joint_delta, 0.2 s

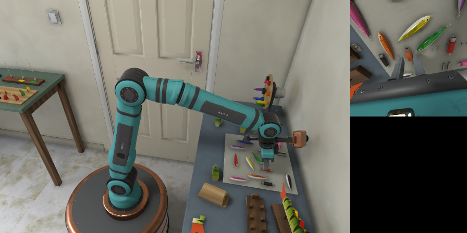R joints -5 7 101 -1 61 5, 754 61 50, 17 0 -99, -1 100 0, 24. Base. Camera 518 -733 875, -18 77 -61, 97 22 0

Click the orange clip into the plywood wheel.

R500502506501492494496 B500500500
